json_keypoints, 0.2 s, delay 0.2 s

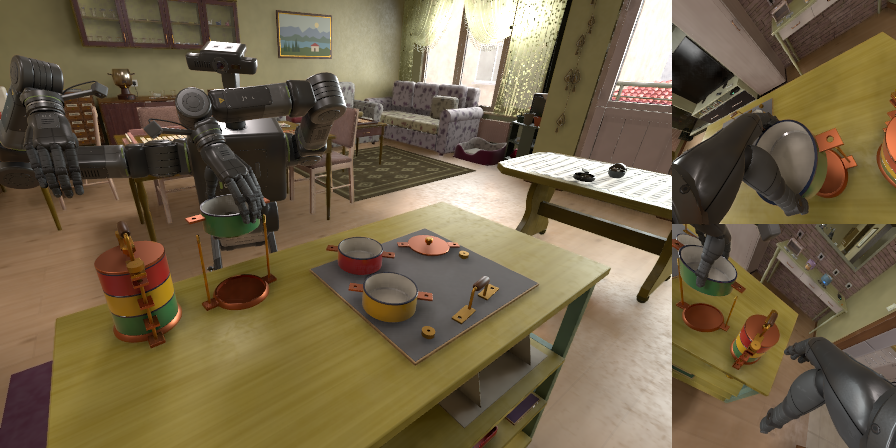R 369 -354 275, 0 0 -100, 97 25 0, 96, tips 15 -12 123, 21 106 124, 4 106 125, -13 107 122, -28 104 102. L 477 -62 215, 0 -2 -100, -84 -54 1, 96, tips 15 16 120, 21 -114 119, 4 -112 123, -12 -108 121, -29 -106 101. Base. Camera 1186 -70 508, -85 30 -43, 33 94 1
{"right": {"points": [369.0, -353.9, 394.6, 312.8, -368.6, 274.6, 425.2, -339.7, 274.6], "thumb": [14.9, -12.0, 123.1], "index": [21.1, 105.6, 124.2], "middle": [3.9, 106.3, 125.3], "ring": [-12.5, 106.7, 121.6], "little": [-28.2, 104.4, 102.2]}, "left": {"points": [477.7, -59.4, 334.8, 428.5, -93.1, 215.6, 526.1, -30.3, 214.0], "thumb": [14.7, 16.4, 120.2], "index": [21.4, -113.7, 118.9], "middle": [4.2, -111.7, 123.3], "ring": [-12.4, -107.6, 121.0], "little": [-28.5, -106.2, 101.1]}, "base": [0.0, 0.0, 0.000]}

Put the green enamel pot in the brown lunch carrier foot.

{"right": {"points": [368.7, -354.1, 394.8, 312.6, -368.8, 274.8, 424.9, -339.9, 274.8]}, "left": {"points": [479.3, -57.4, 313.3, 430.5, -91.8, 194.1, 527.2, -27.7, 192.5], "thumb": [10.7, 1.0, 123.3], "index": [20.5, -96.6, 124.4], "middle": [4.4, -97.9, 125.5], "ring": [-11.3, -100.5, 122.9], "little": [-28.4, -106.3, 101.3]}}
